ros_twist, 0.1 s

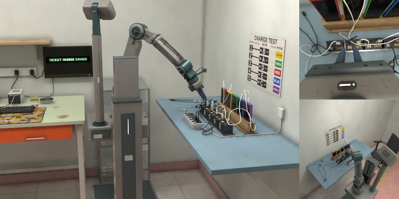R -127 -469 124, -1 -54 -84, -100 -1 2, 24. Base. Camera -2159 247 670, 95 -18 -25, -19 -98 0

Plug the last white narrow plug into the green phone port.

twist: {linear: {x: 0.055, y: 0.044, z: 0.002}, angular: {x: 0.08, y: 0.55, z: 0.52}}
gripper: {position: 0.024}
cmd_vel: {linear: {x: 0.000, y: 0.000}, angular: {z: 0.00}}
